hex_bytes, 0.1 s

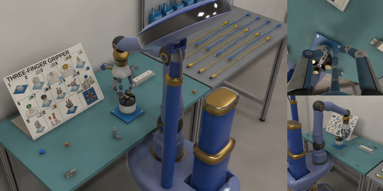R -94 1075 1453, 0 100 0, 71 0 71, 27, tips 0 -22 146, 18 11 146, -19 11 147. Base. Camera 1170, 1 61 80, 100 -1 0

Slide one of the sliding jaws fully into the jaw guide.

81B8007FB800800800CE0800800800800800800800800800800800800
